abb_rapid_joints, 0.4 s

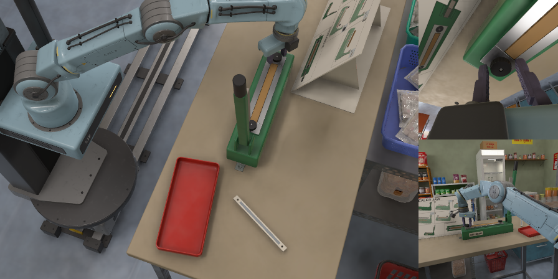R joints -25 58 8 43 -35 94 40, 671 321 91, 0 0 -100, -61 -79 0, 37. Torso joints 457. Base. Camera 823 -599 1329, -18 42 -89, 94 34 -3
MoveAbsJ [-25.0,58.3,8.2,43.4,-35.4,94.0,39.9], vmax, fine, tool0;
g_MoveTo 37.2;
Set_torso [456.9];
Set_base [0.0,0.0,0.0];

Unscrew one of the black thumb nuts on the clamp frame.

MoveAbsJ [-26.3,58.4,0.3,42.8,-28.7,94.2,85.0], vmax, fine, tool0;
Set_base [0.0,0.1,0.0];
